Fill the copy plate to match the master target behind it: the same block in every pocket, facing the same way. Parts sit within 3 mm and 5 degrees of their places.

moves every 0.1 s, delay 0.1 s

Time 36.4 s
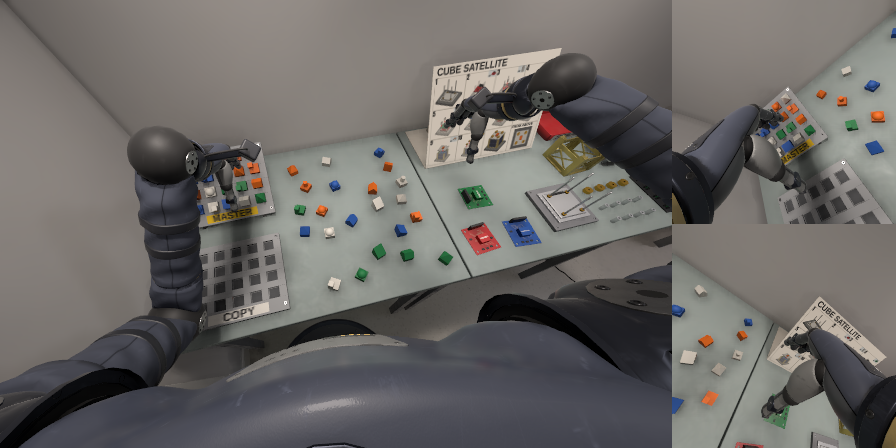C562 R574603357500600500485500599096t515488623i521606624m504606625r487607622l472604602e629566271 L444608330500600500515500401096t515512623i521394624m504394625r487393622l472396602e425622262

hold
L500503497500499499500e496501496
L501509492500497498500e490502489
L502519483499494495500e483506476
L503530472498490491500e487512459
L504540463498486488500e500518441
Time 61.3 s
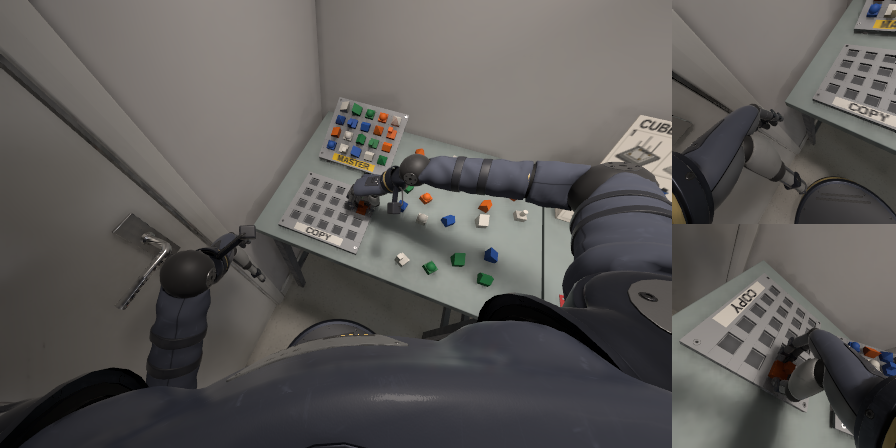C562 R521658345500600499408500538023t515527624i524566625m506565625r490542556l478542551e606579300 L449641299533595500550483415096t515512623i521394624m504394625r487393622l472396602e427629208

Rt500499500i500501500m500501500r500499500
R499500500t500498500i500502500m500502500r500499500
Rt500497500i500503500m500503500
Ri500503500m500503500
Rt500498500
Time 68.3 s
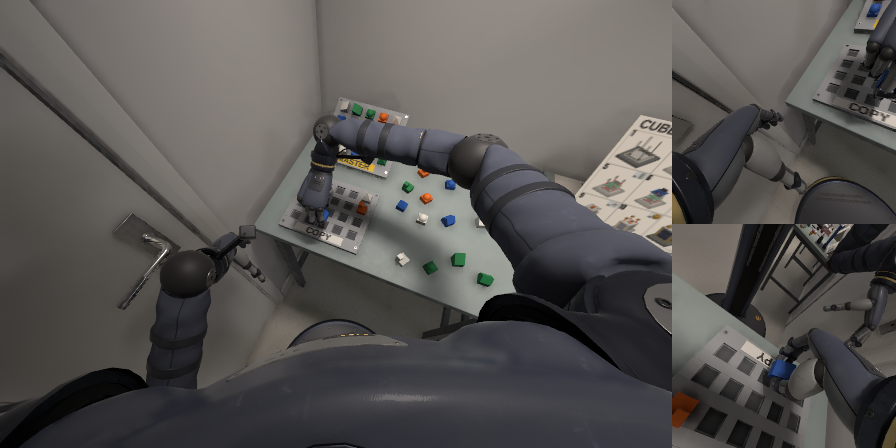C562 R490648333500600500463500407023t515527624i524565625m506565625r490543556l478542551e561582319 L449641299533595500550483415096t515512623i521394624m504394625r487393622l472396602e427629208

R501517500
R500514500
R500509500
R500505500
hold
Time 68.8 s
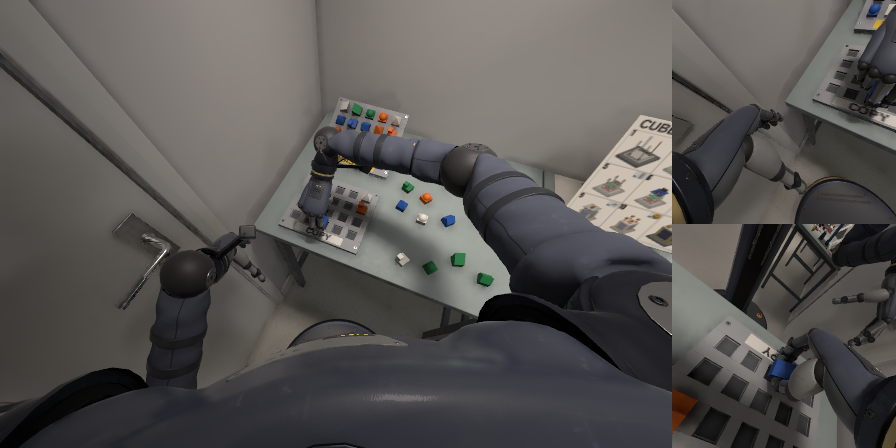C562 R490654333500600500463500407023t515527624i524565625m506565625r490543556l478542551e560585318 L449641299533595500550483415096t515512623i521394624m504394625r487393622l472396602e427629208

hold
hold
R500502501500501499500
R500505501500502499500
R501506501
R501506500
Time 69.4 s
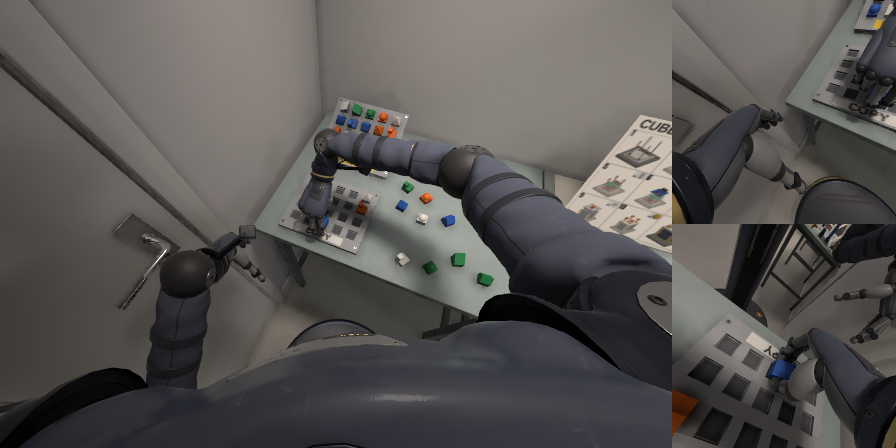C562 R491656333501600500461500408023t515527624i524565625m506565625r490543556l478542551e559586317 L449641299533595500550483415096t515512623i521394624m504394625r487393622l472396602e427629208

R500505500
R500505500t501512497i499494499m500495499
R500503499t500504499i500498499m500498499
Rt500499500i500501500m500501500
R500501499t500498500i500502500m500502500
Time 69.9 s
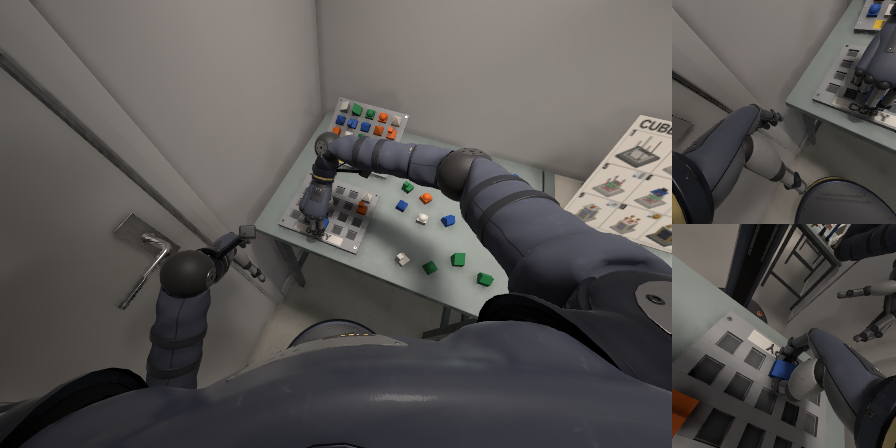C562 R490658333501600500461500408025t515526624i524566625m506566625r490543556l478542551e558587317 L449641299533595500550483415096t515512623i521394624m504394625r487393622l472396602e427629209

Rt500497500i500504500m500503500
Rt500497500i500504500m500503500
Rm500503500
R500501500t500497500i500503500
R500500500
R500495500t501498500
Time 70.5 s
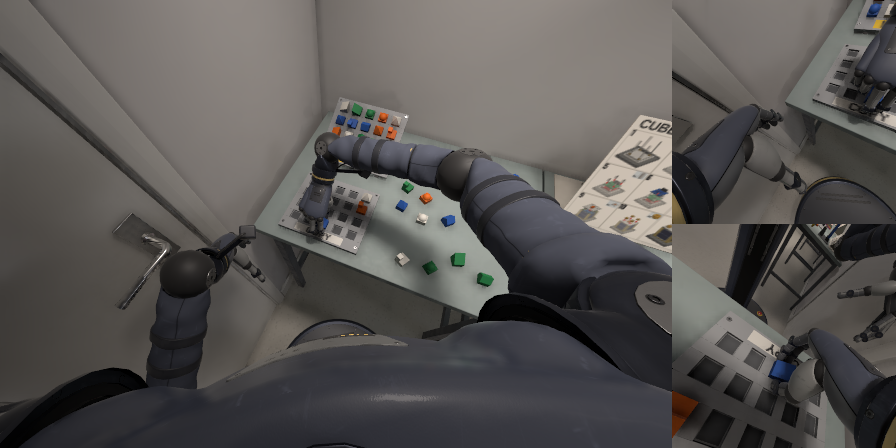C562 R490658333501600500461500408032t515523624i524570625m506570625r490543556l478542551e558587317 L449641299533595500550483415096t515512623i521394624m504394625r487393622l472396602e427629209

R500488500
R500479500t500501500r500499502l500500502
R501475500t499498500i500503500m500504500r500498506l501498505e507486506
R507476500r500499504l500499503
R516481501500499500500r500499502l501498505
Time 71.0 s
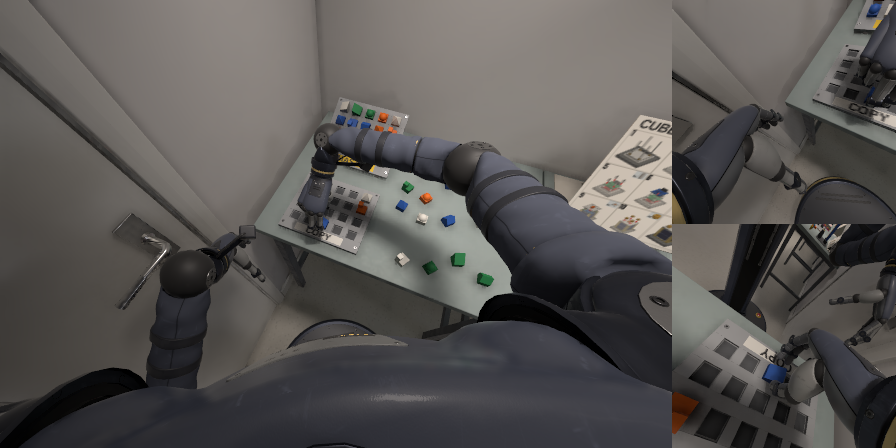C562 R491649333501600500461501408037t515521624i524573625m506572625r490541560l478540554e563582319 L449641299533595500550483415096t515512623i521394624m504394625r487393622l472396602e427629208

R532488501499497500500r500498504
R546493501499496500500l501499504
R559496500500496500500e547492491
R566498501500495500500r500500502e549490488
R568499501500495500500e547491484
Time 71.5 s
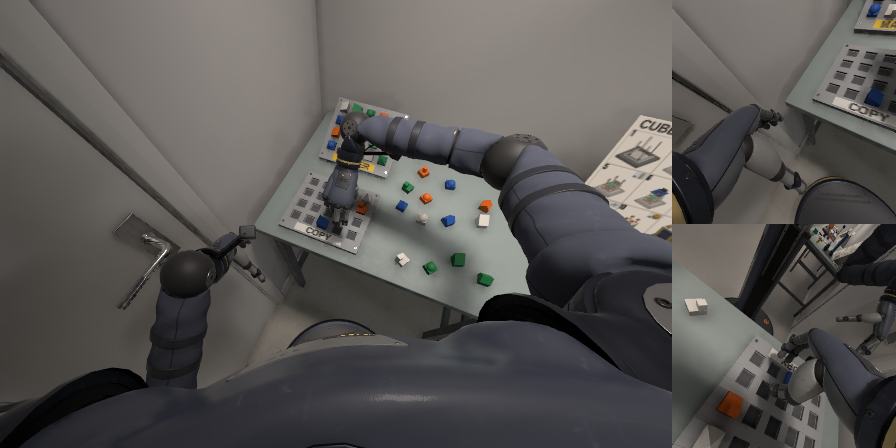C562 R514644333501600501467501406040t515519624i524574625m506574625r490539564l479539559e584578315 L449642299533594500550483415096t515512623i521394624m504394625r487393622l472396602e427629208

R568500501499495500500r500501501e544491481
R568500501499495499500e540489480
R568500501500495499500e537488479
R568500501500494500500e534488478
R568500501500494500500e530489478
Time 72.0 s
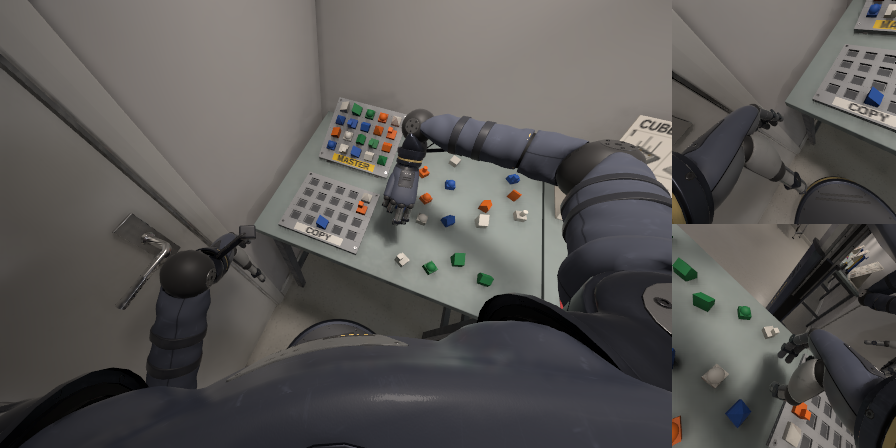C562 R552644333500600501477501403040t515519624i524574625m506574625r490540566l479539559e607572303 L449642299533594500550483415096t515512623i521394624m504394625r487393622l472396602e427629208

R567500501500495499500e526489479
R567501501500495499500e522490481
R568501501499495500500e519492481
R567501501499495500500e516493482
R560503501500495499500e511493488
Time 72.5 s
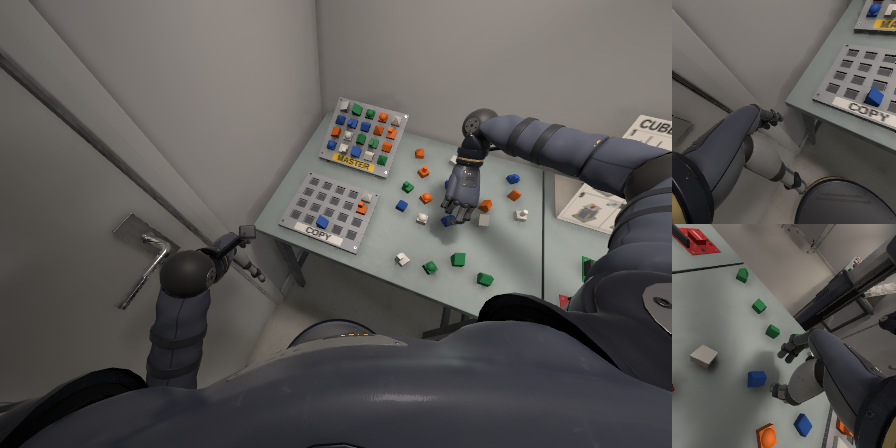C562 R590644333499600500486500401040t515519624i524574625m506574625r490540566l479539559e619567291 L449641299533595500550483415096t515512623i521394624m504394625r487393622l472396602e427629208

R551505501500496499500
R536509501500497499500
R522513500
R509514500
R502511501
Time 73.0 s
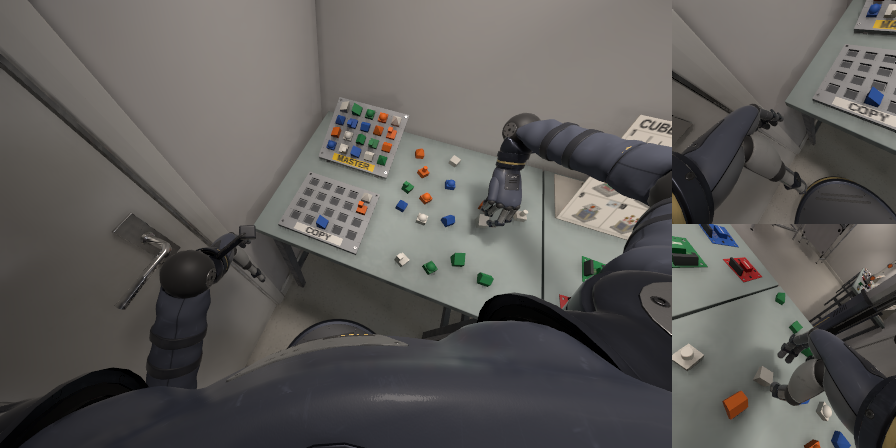C562 R611648332500600500492500400040t515519624i524574625m506574625r490540566l479539559e620567290 L449641299533595500550483415096t515512623i521394624m504394625r487393622l472396602e427629208

R499506500
hold
hold
hold
R499507500
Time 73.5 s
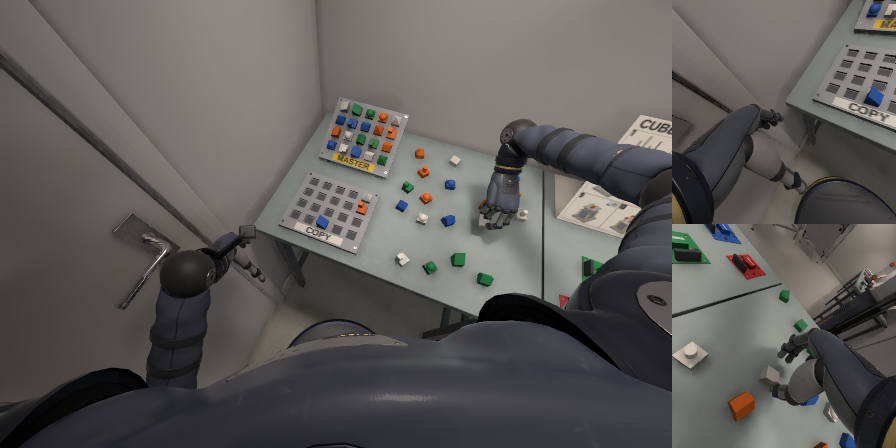C562 R611651332500600500492500400040t515519624i524574625m506574625r490540566l479539559e619568290 L449641299533595500550483415096t515512623i521394624m504394625r487393622l472396602e427629208

R498514500
R498517500
R500516500t500504500i500496500m500496500
R500512500t500508500i500492500m500493500
R500508500t500505500i499498500m500498500
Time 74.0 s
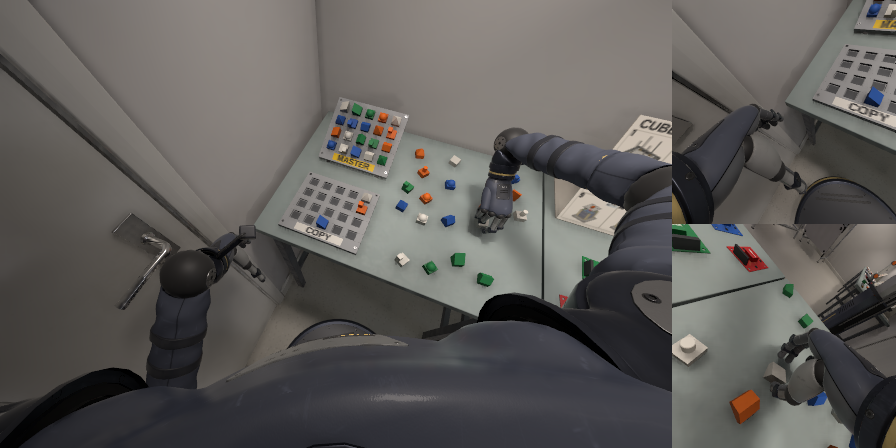C562 R610658332500600500492500400035t515521624i524572625m506572625r490540566l479539559e617572292 L449641299533595500550483415096t515512623i521394624m504394625r487393622l472396602e427629208

Rt500501500i500498500m500498500
Rt500503500i500496500m500496500
Ri500496500
Rt500504500i500496500m500496500
R500499500t501504499i500499499m500499499
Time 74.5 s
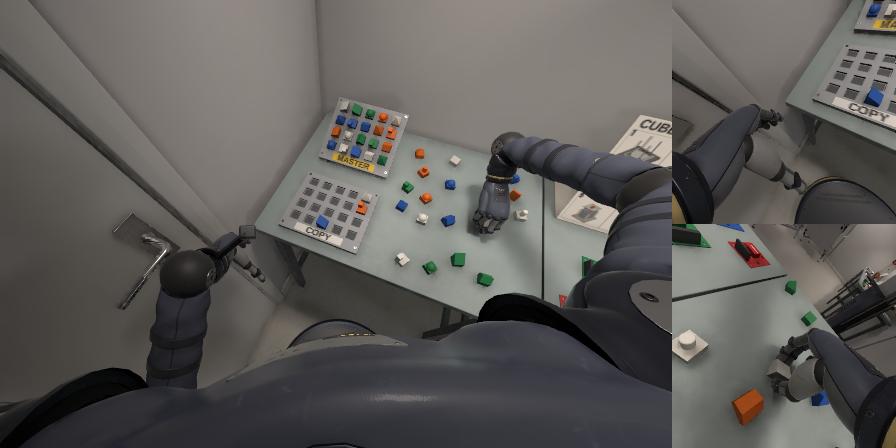C562 R610660332500600500492500400026t515526624i524567625m506567625r490540566l479539559e616572292 L449641299533595500550483415096t515512623i521394624m504394625r487393622l472396602e427629208

R500495500t501511497i499496499m500496498r500500498l500500498
R500489500t502517495i499493498m500493497r500500497
R500481500i499492498l501500497
R499475500t501515496i499491498m500492497r500500497
R493475502500503501500r500500497l501501497
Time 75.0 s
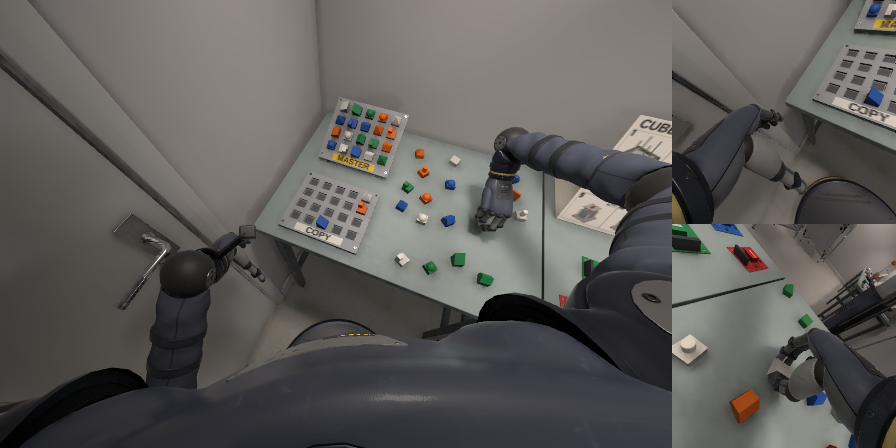C562 R610653333500600500492500400023t515528624i524567625m506566625r490540563l479539557e619569290 L449641299533595500550483415096t515512623i521394624m504394625r487393622l472396602e427629208

R484478505500507501500
R470484510500513500500r500500497l500500498e496495507
R456490514500518500500l500500498
R445494517500522500500r499501497l500500498
R438496518500526500500
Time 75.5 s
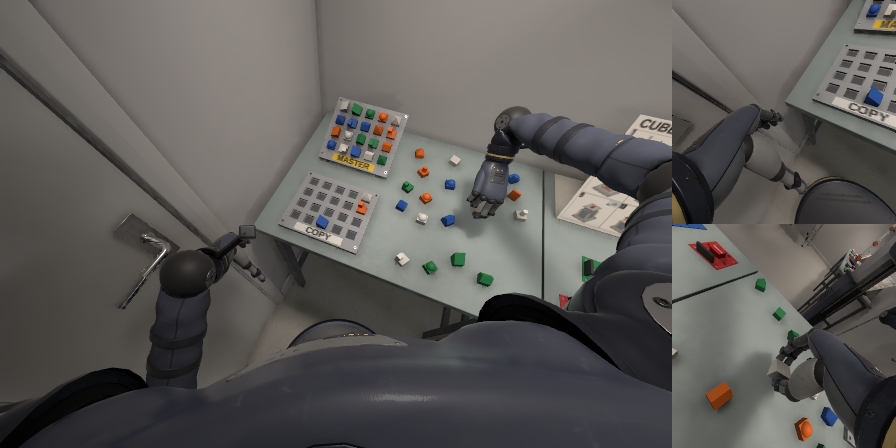C562 R595644338500600500469500405023t515528624i524566625m506566625r491540559l479540553e616568294 L449641299533595500550483415096t515512623i521394624m504394625r487393622l472396602e427629209

R435498519500527500500l500501499
R435499519500527501500e482507516
R435500520500527501500r500501499l500501499e482506514
R436500520501528500500e482507514
R435501519501528500500e482508513
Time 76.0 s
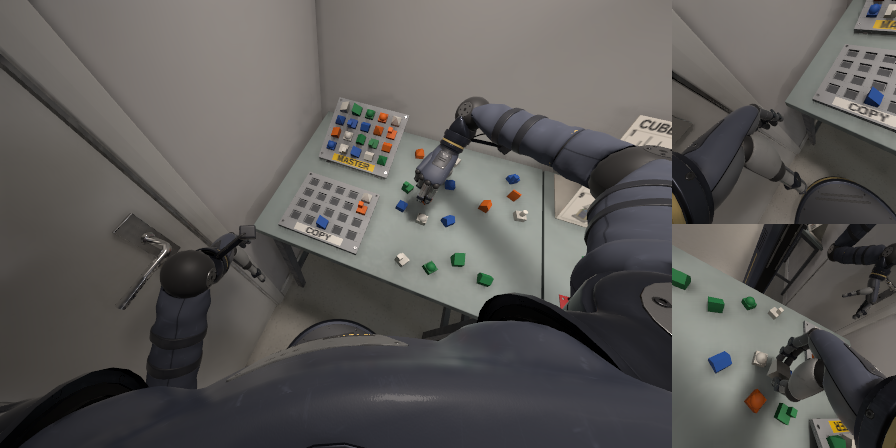C562 R560643349501600500427500432023t515528624i524566625m506566625r490541557l478541552e606572303 L449642299533595500550483415096t515512623i521394624m504394625r487393622l472396602e427629208

R435500520501527501500r500502499l500501499e480507513
R435500520501527501500e478507513
R435499520501527501500e476506514
R435500520501527501500e473504515
R435500520501528500500
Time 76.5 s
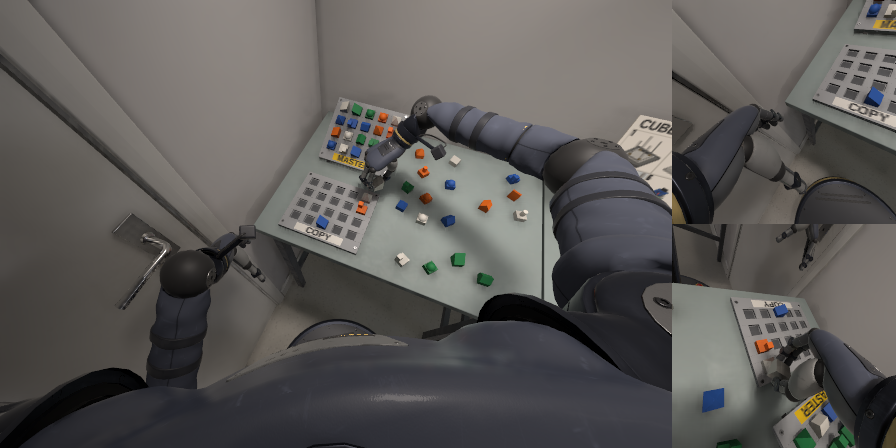C562 R524643360500600499403500477023t515528624i524566625m506566625r490543555l478542551e592575312 L449641299533595500550483415096t515512623i521394624m504394625r487393622l472396602e427629209

R436501520501528500500
R436501520502527500500
R442502518502524500500e460496515
R450503516502521501500e463494512
R465505512502515501500e471498507
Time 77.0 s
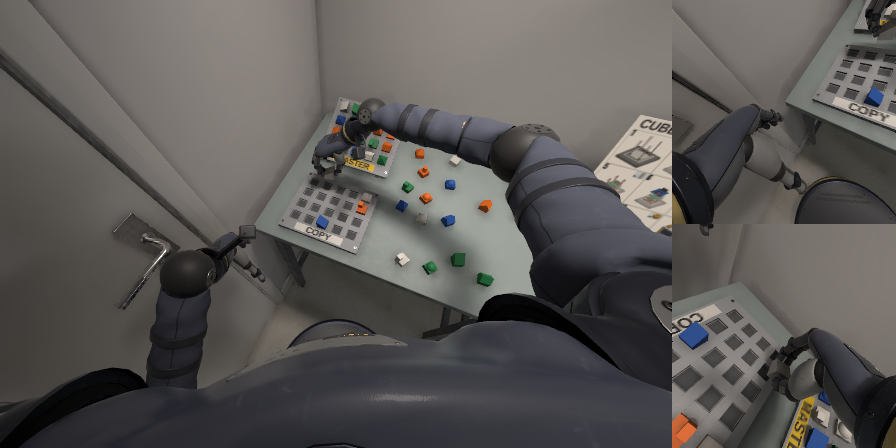C562 R491644371500600499403501526023t515528624i524566625m506566625r490543555l478542551e572575320 L449641299533595500550483415096t515512623i521394624m504394625r487393622l472396602e427629208

R480508507501509500500
R492514504
R498518501501501500500
R501518500
R500514500
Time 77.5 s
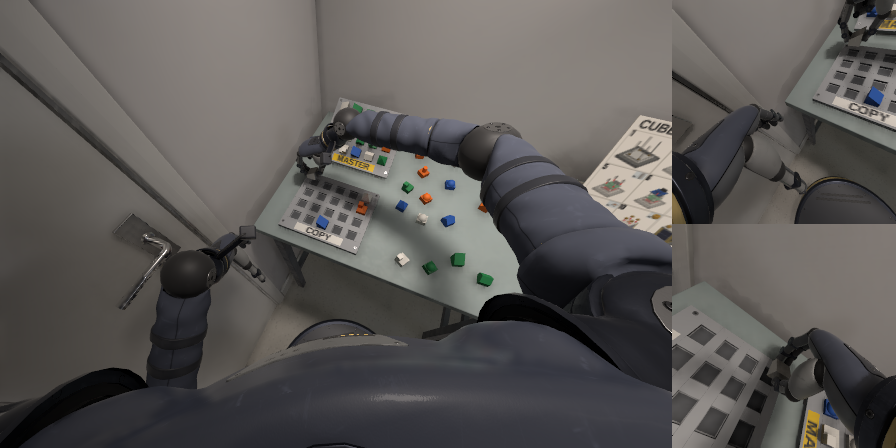C562 R483650374500600499407500537023t515528624i524566625m506566625r490543555l478542551e565578320 L449642299533595500550483415096t515512623i521394624m504394625r487393622l472396602e427629208

R500509500
R500505500
hold
hold
R501500500
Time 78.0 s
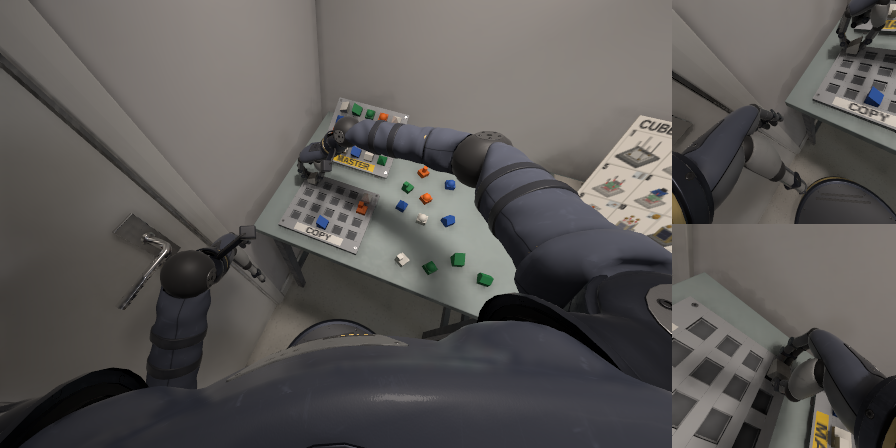C562 R483655374500600500407500537023t515528624i524566625m506566625r490543555l478542551e564580319 L449642299533595500550483415096t515512623i521394624m504394625r487393622l472396602e427629208

hold
R500500500
hold
R500501501500501500500
R502504502499502501500
R503506502499502502500
R501506501
R500505500
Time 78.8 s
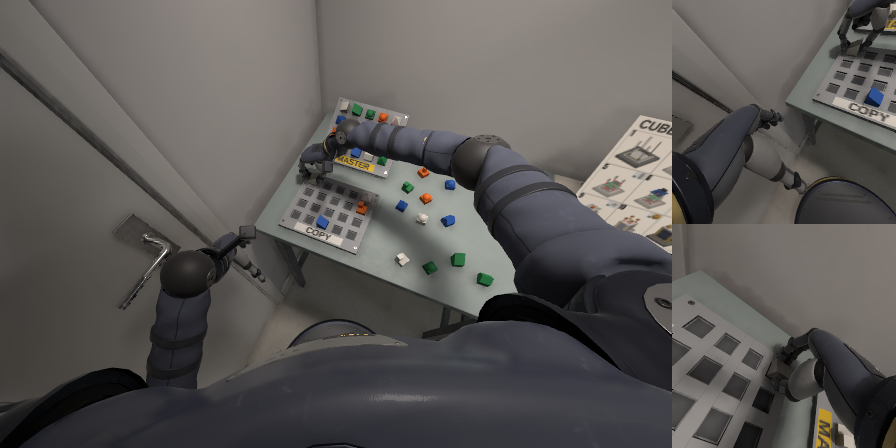C562 R484657375498600499408499539023t515528624i524566625m506566625r490543555l478542551e564582319 L449642299533595500550483415096t515512623i521394624m504394625r487393622l472396602e427629208

R500505499
R500504500t501508498i499496499m500496499
R499502501t500501500i500500501m500500501
Rt500499500i500502500m500502500
Rt500497500i500503500m500503500
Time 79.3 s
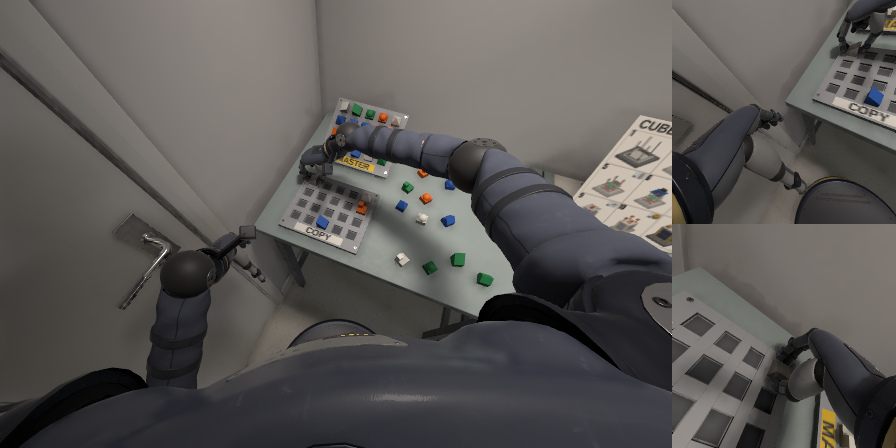C562 R483658375498600499408499539026t515526624i524567626m507567625r490543555l478542551e562583319 L449642299533595500550483415096t515512623i521394624m504394625r487393622l472396602e427629208

Ri500503499m500503499
hold
Rt500498500i500501500
R500498500
R500492500t500498500
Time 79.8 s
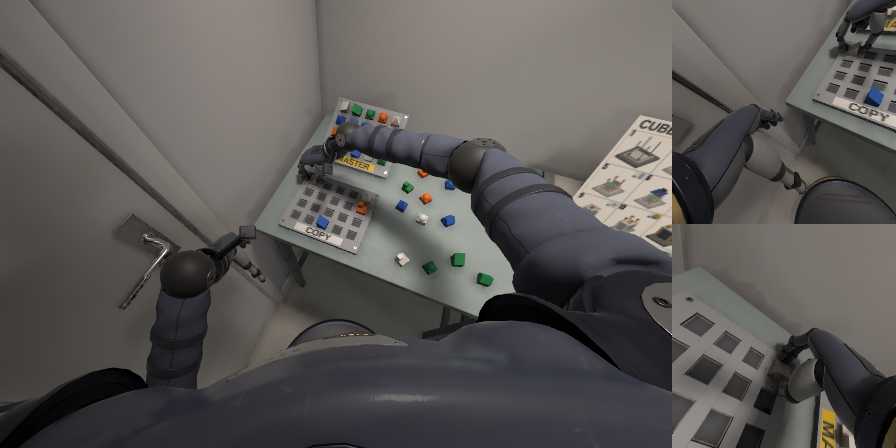C562 R483658375498600499408499539031t515524624i524570625m507570625r490543555l478542551e563583319 L449642299533595500550483415096t515512623i521394624m504394625r487393622l472396602e427629208

R500483500i500501500r500498502l500498502
R500476500m500501501r500499504l500499503
R503475498t500497501i500503500m500504501r500498507l501498506e512483505
R509478496499498500500r500499506l501500504
R521484493499495500500i500502500r500500504l500500502
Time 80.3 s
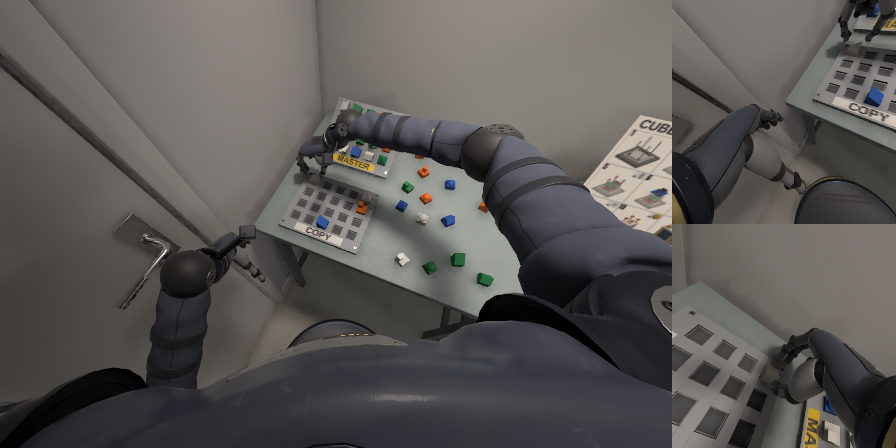C562 R485647374498600499408499538037t515521625i524573625m507573625r490541562l478540556e569576320 L449642299533594500550483415096t515512623i521394624m504394625r487393622l472396602e427629208

R533490488500493500500t500499500r500500502l500500502
R545495483500490499500r500500502
R554498480500488500500
R558499478500487500500r500500502l500500501e548497480
R559499478499487500500r500499501e545494478
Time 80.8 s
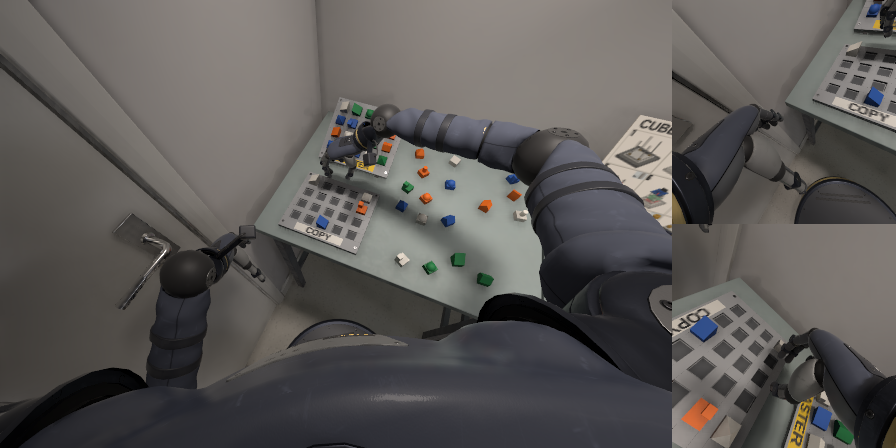C562 R510643364499600500402499520039t515520625i524574625m507574626r490541565l478540558e592574312 L449641299533594500550483415096t515512623i521394624m504394625r487393622l472396602e427629208

R558500478499487500500
R558501478500487499500l501499501
R559500478500487499500
R559500479499487500500
R559501478499486500500e527491475
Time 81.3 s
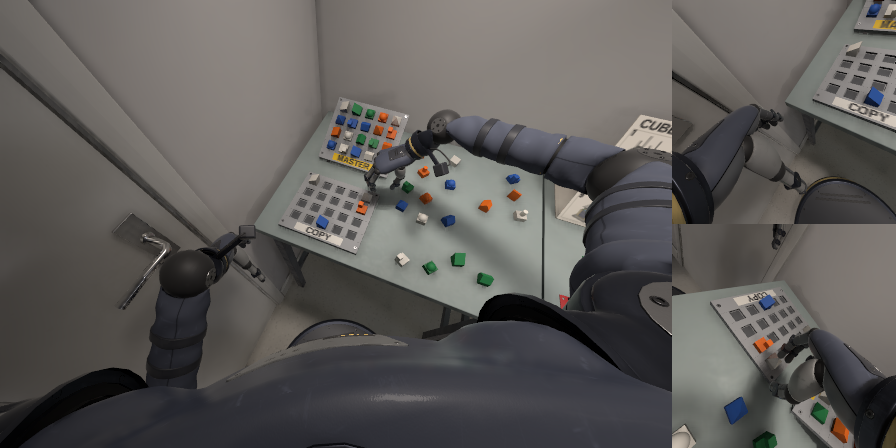C562 R542643352500600500400500496039t515520625i524574625m507574626r490540566l479539559e612572297 L449641299533594500550483415096t515512623i521394624m504394625r487393622l472396602e427629209

R559501478499486500500e525490474
R558501479500487500500e522490475
R559502479500487499500e519490477
R556503480500488499500e516491479
R549504482499489500500e512493482
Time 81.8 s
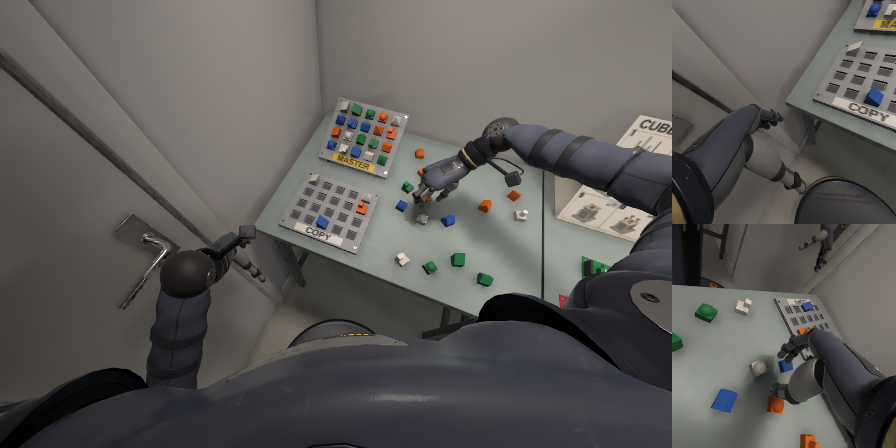C562 R573644340500600501404500471039t515520625i524574625m507574626r490540566l479539559e624566283 L449641299533595500550483415096t515512623i521394624m504394625r487393622l472396602e427629209

R538507486499492500500e507496489
R525512491500494499500
R513514495
R505512498
R500508500499500500500
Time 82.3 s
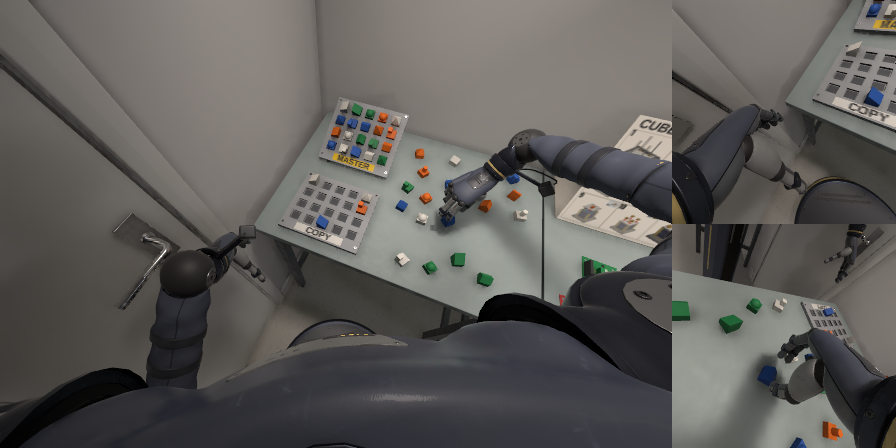C562 R586649335500600501407500462039t515520625i524574625m507574626r490540566l479539559e626566280 L449641299533595500550483415096t515512623i521394624m504394625r487393622l472396602e427629208

R499504500
hold
hold
hold
R499506501
R499514501
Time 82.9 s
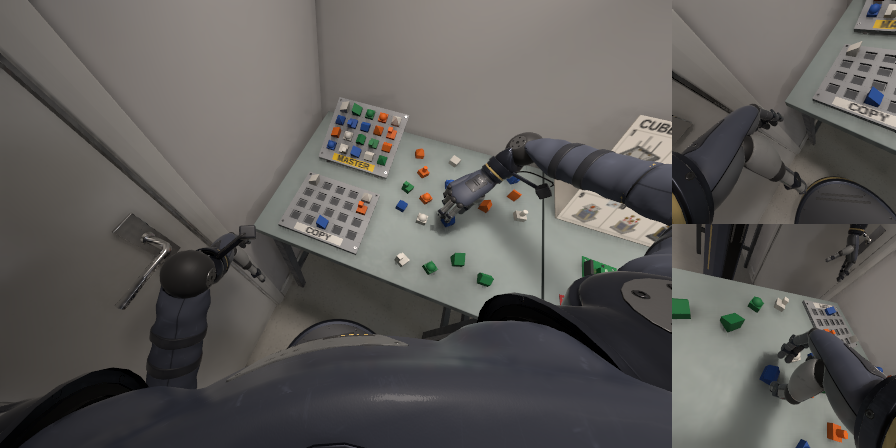C562 R585652335500600500407500462039t515520625i524574625m507574626r490540566l479539559e625567281 L449641299533595500550483415096t515512623i521394624m504394625r487393622l472396602e427629209

R499517500
R499516500t500505500i500496500m500495500
R500512500i500495500
R500508500t500505500i500495500m500494500
Rt500505500i500495500m500494500
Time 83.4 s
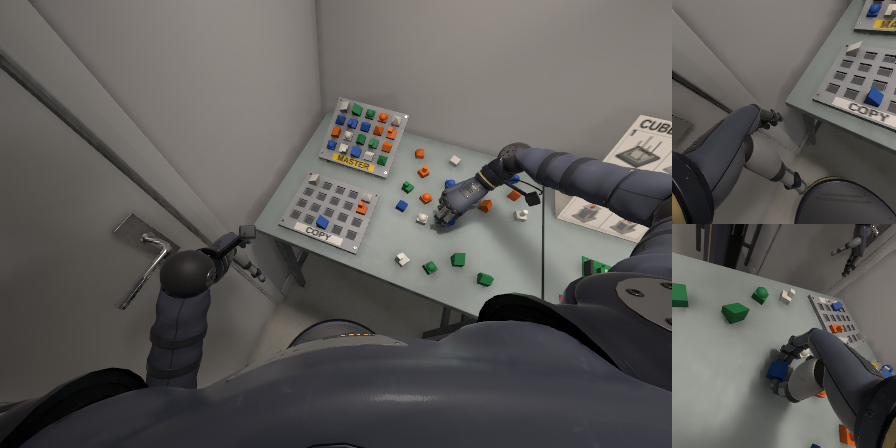C562 R585659335500600500407500462029t515525625i524569625m507569626r490540566l479539559e623571283 L449641299533595500550483415096t515512623i521394624m504394625r487393622l472396602e427629208

R500501500t500505500i500495500
Rt500503499i500498499m500498499
Rt501509498i499496499m499496498r500501498l500500498
Rt501516495i499494498m499493497r500500497
R500495500t501517495i499493498r500500497l501500497
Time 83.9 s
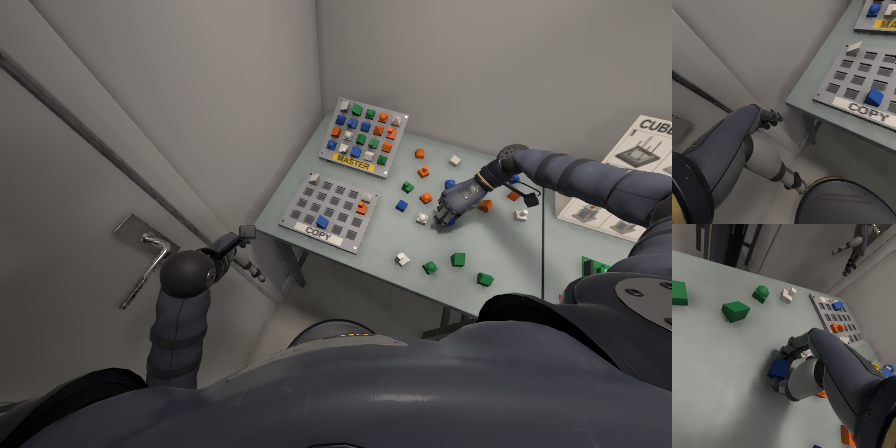C562 R585660335500600500407500462024t515527624i524567625m506566625r490540564l479539558e623571283 L449641299533595500550483415096t515512623i521394624m504394625r487393622l472396602e427629208

R500488500t501517495i499491498m500491497r500500497
R500480500r500500497l501501498
R498476499r500500497l500500498
R493475501500501500500r500500497l500500498
R484478503500504500500
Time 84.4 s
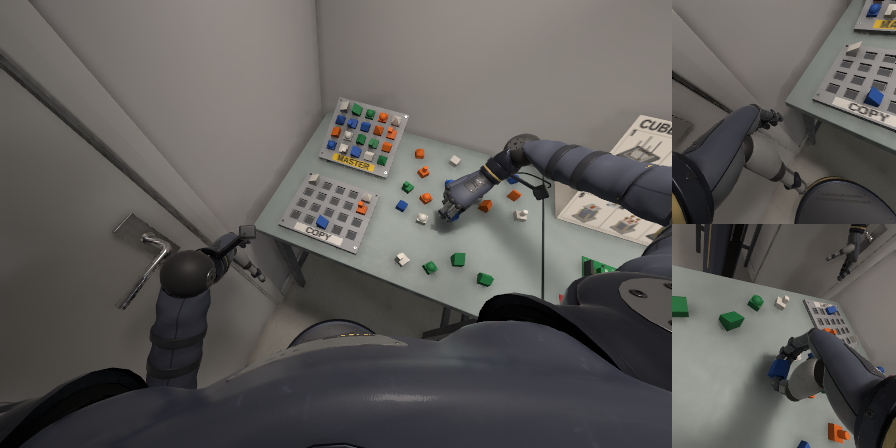C562 R584649335500600500407500463023t515528624i524566625m506566625r491540560l479539554e625567281 L449641299533595500550483415096t515512623i521394624m504394625r487393622l472396602e427629209

R470484507500508500500r500501497l500501498
R456490510500511500500e495499509
R444494511500514500500e491502515
R437496513500516500500r499501499l500501499e487505519
R435497513500517501500
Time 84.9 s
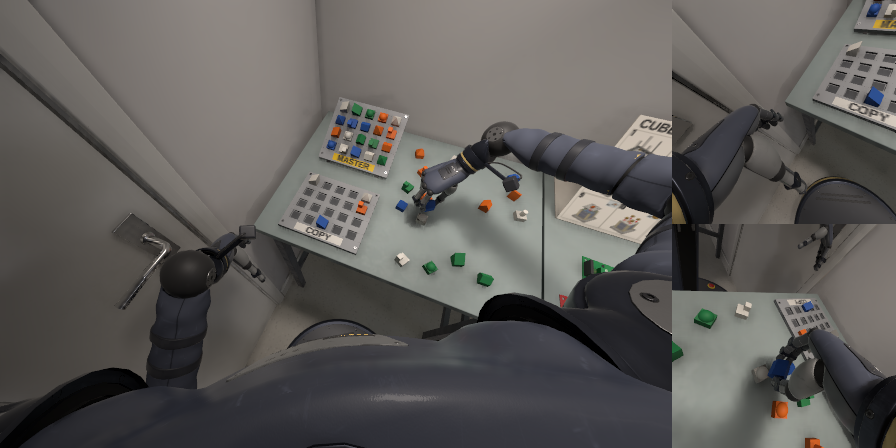C562 R559644341501600500401501485023t515528624i524566625m506566625r490541557l479541552e622567287 L449641299533595500550483415096t515512623i521394624m504394625r487393622l472396602e427629209

R435498514500517501500
R435500513501517500500r500501499l500501499
R434500513501517500500
R434500514501517501500e467506530
R436500514501516501500e463504531
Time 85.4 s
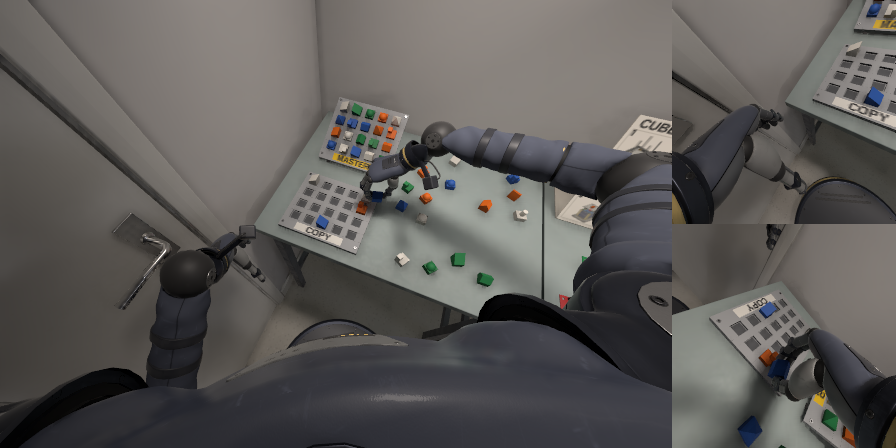C562 R523644349500600500401500517023t515528624i524566625m506566625r490542556l478542551e607572302 L449641299533595500550483415096t515512623i521394624m504394625r487393622l472396602e427629208

R442501512501515500500
R450503510500513500500
R465505508500509500500
R480508505501506500500
R492514502
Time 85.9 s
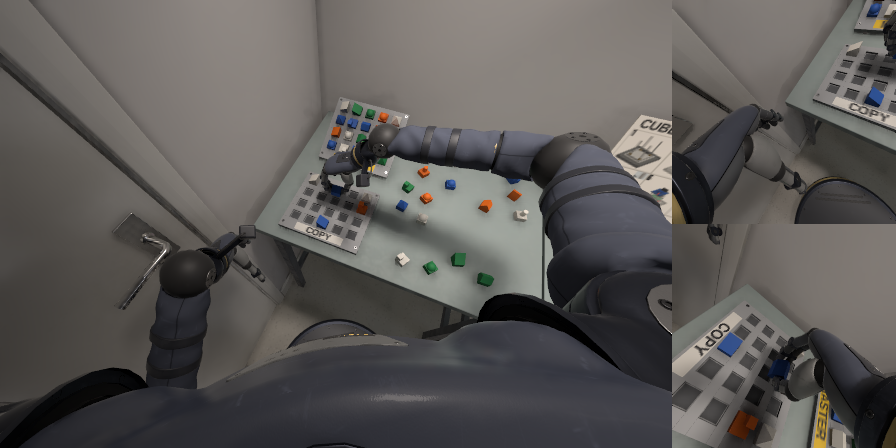C562 R501645354500600499406500535023t515528624i524566625m506566625r490542556l478542551e593575312 L449641299533595500550483415096t515512623i521394624m504394625r487393622l472396602e428629208

R498518500
R500518500
R500515500
R500510500
R500505500
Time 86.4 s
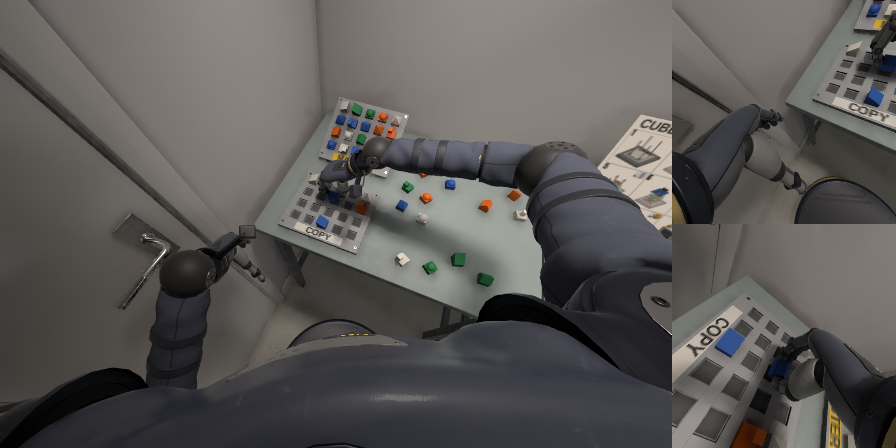C562 R499654354500600500407500537023t515528624i524566625m506566625r490542556l478542551e589580312 L449641299533595500550483415096t515512623i521394624m504394625r487393622l472396602e427629209

hold
R501500500
hold
hold
R501502500500501501500
R501505500499502502500
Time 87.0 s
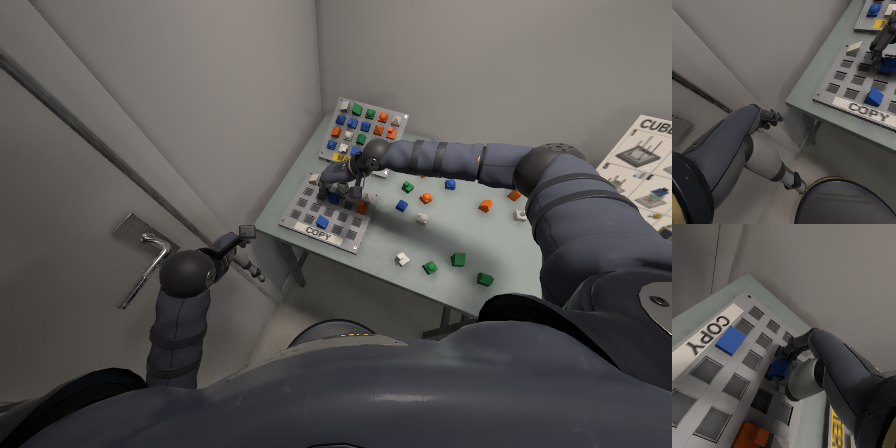C562 R500655354499600500407499537023t515528624i524566625m506566625r490542556l478542551e589580311 L449641299533595500550483415096t515512623i521394624m504394625r487393622l472396602e427629209

R501506500
R500506500
R500506500
R500505500t501512497i499493498m500494498r500501500
R499503500t500504499i500498499m500498499
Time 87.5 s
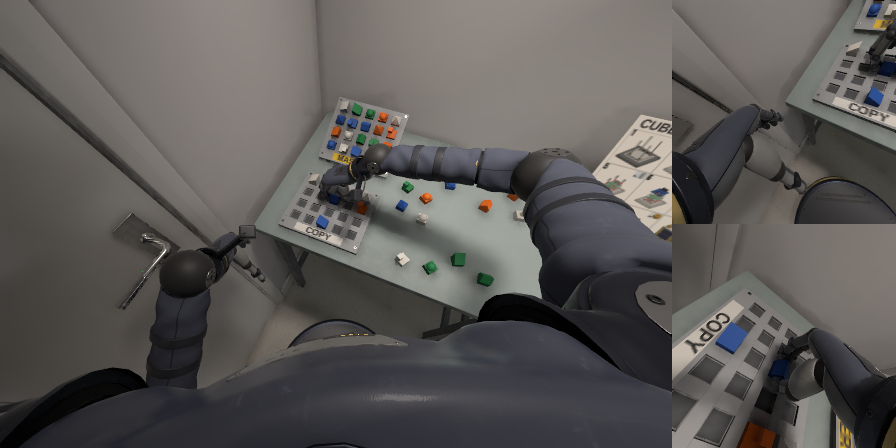C562 R500658355498600499408499538023t515528624i524566625m507566625r490542556l478542551e588582311 L449641299533595500550483415096t515512623i521394624m504394625r487393622l472396602e427629209

R499501500t500499500i500501500m500501500r500499500
Rt500498500i500502500m500502500r500499500
Rt500497500i500503500m500503500
Rt500497500i500504500m500503500
Rt500497500i500503500
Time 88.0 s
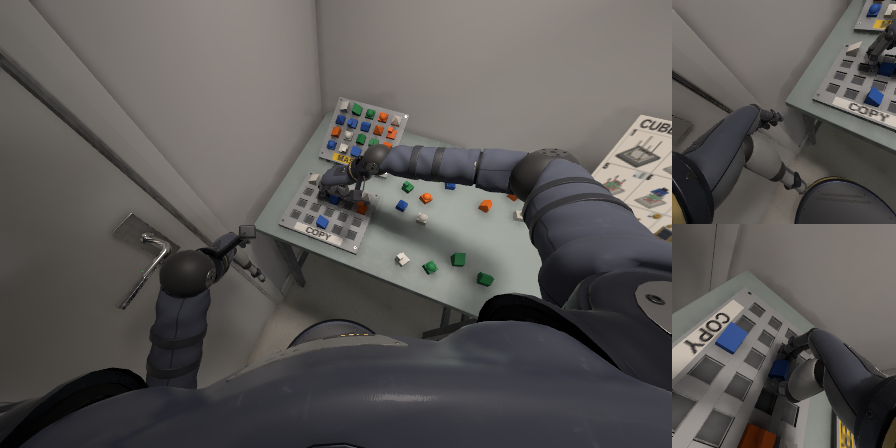C562 R499658355498600499408499538029t515525624i524570625m507569625r490542556l478542551e588582311 L449641299533595500550483415096t515512623i521394624m504394625r487393622l472396602e427629209

R500500500t500497500
R500495500t500497500m500501500
R500488500e503491502
R500479500r500499502l500498503
R501475500t500498500i500503500m500503500r500499506l500499503
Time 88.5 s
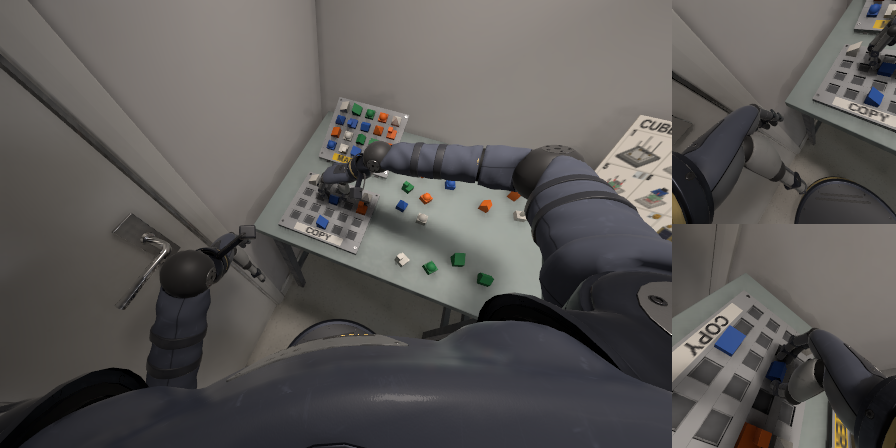C562 R499655354498600499408499538034t515522624i524571625m507571625r490542556l478542551e589581311 L449642299533595500550483415096t515512623i521394624m504394625r487393622l472396602e427629208

R507476500500503500500l501498506
R516481499500507500500l500499504
R531487499500514500500r500500502l500500503
R546493498500521500500r500500502l500500502
R558497497500526500500r500500502
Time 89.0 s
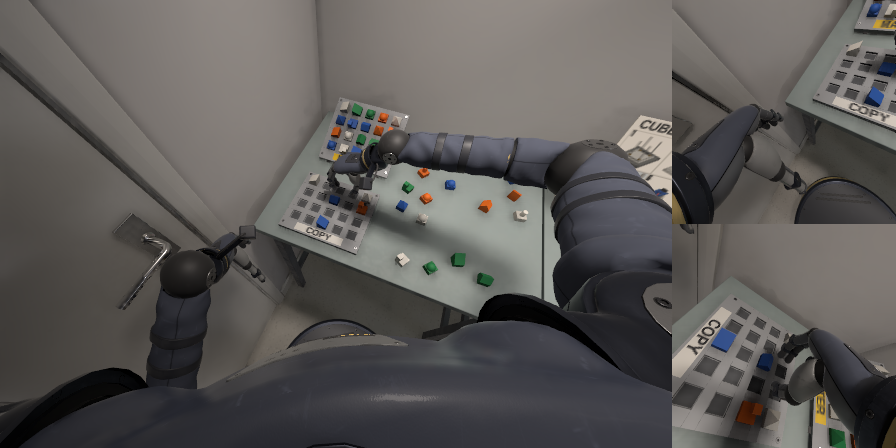C562 R513644354498600500418499557038t515521624i524574625m507574625r490541563l478540558e602575305 L449642299533594500550483415096t515512623i521394624m504394625r487393622l472396602e427629208

R564498497500528500500r500500502
R567499497499530499500r500500502l501500501e538491464
R567500497499531499500e534487465
R566500497500530500500
R566500497500530500500l500499501
